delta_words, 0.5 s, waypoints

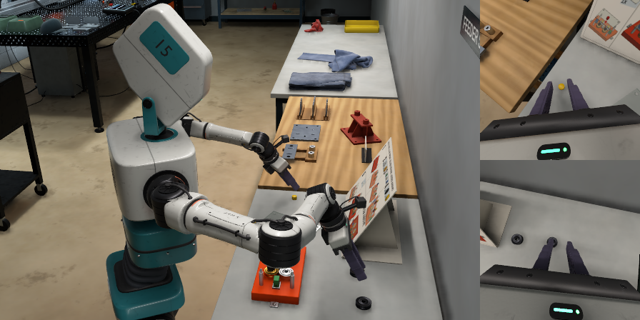R 299 912 1207, 45 90 -1, -12 5 -99, 34. L 172 991 1867, 49 83 27, 49 0 -87, 38. Base. Camera 1059, -1 43 90, 100 3 0

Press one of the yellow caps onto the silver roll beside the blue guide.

R right 71 up 13 near 42 tipnear 3 ccw 11 tipright 9 L right 0
